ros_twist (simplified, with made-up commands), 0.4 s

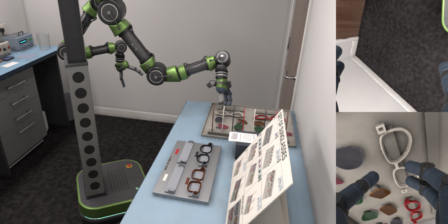R 579 -496 969, 22 -8 -97, 72 69 10, 35, tips 0 -27 145, 12 26 147, -12 26 147. L 235 192 919, 51 -16 -84, -82 20 -53, 126, tips 0 75 145, 12 -74 147, -12 -74 147. Base. Camera -148 -1780 1652, 27 85 -44, 95 -31 -2

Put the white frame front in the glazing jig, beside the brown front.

right_twist: {linear: {x: 0.039, y: 0.002, z: -0.047}, angular: {x: 0.08, y: 0.33, z: 0.31}}
right_gripper: {position: 0.035}
right_thumb: {thumb_x: 0.000, thumb_y: 0.000, thumb_z: 0.000}
right_index: {index_x: 0.000, index_y: 0.000, index_z: 0.000}
right_middle: {middle_x: 0.000, middle_y: 0.000, middle_z: 0.000}
left_twist: {linear: {x: 0.000, y: 0.000, z: 0.000}, angular: {x: 0.00, y: 0.00, z: 0.00}}
left_gripper: {position: 0.126}
left_thumb: {thumb_x: 0.000, thumb_y: 0.000, thumb_z: 0.000}
left_index: {index_x: 0.000, index_y: 0.000, index_z: 0.000}
left_middle: {middle_x: 0.000, middle_y: 0.000, middle_z: 0.000}
cmd_vel: {linear: {x: 0.000, y: 0.000}, angular: {z: 0.000}}
